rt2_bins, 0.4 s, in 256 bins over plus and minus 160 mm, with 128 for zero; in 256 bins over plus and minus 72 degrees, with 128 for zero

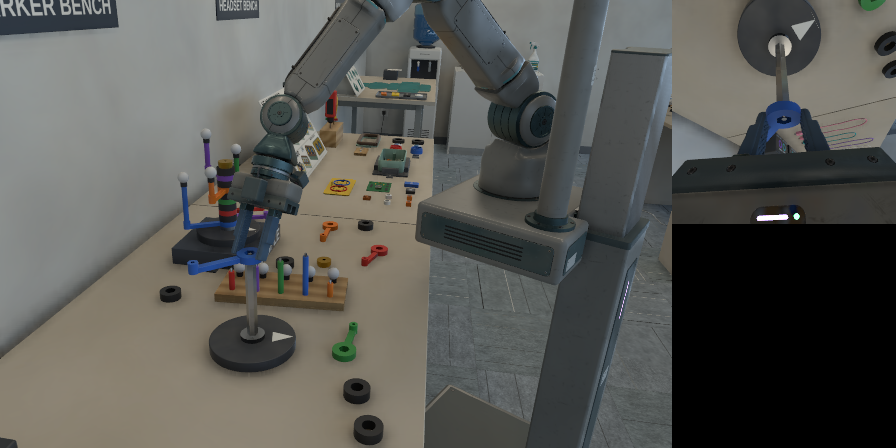R 254 597 185, -11 48 -87, -98 -21 1, 37. Base. Camera -360 1142 563, 58 -72 -37, -77 -63 3

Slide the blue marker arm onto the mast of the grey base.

0 128 128 86 128 128 128 192 128 128 128
